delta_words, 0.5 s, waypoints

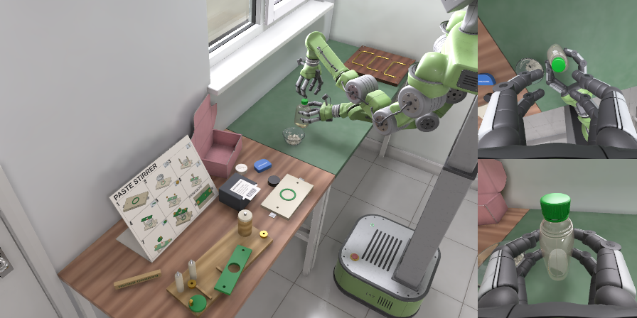R 317 1174 1657, -86 32 39, 41 0 91, 40, tips 18 -28 146, 18 28 146, -18 28 146, -18 -29 146. L 324 1049 1643, 0 100 0, 84 0 55, 44, tips 18 30 146, 18 -30 147, -18 -30 147, -18 30 147. Base. Camera 1275, 0 67 75, 100 0 0

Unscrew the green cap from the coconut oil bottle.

R right 1 near 1 close 15t500527490i500462483m500462483r500539483 L right 2 down 44 near 1 tipaway 0 close 3t500499501i500501500m500501501r500499501 B500500500
